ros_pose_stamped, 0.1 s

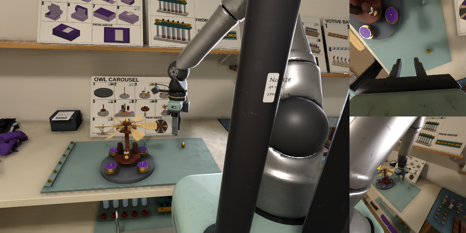R 458 147 940, -1 0 -100, 92 -38 0, 34. Camera -304 291 1295, 92 -17 -36, -16 -99 4
pose: {position: {x: 0.4582, y: 0.1466, z: 0.9400}, orientation: {x: 0.831, y: 0.556, z: -0.003, w: 0.000}}
gripper: {position: 0.0344}

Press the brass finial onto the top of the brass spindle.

pose: {position: {x: 0.4975, y: 0.1227, z: 0.9120}, orientation: {x: 0.895, y: 0.446, z: -0.003, w: 0.000}}
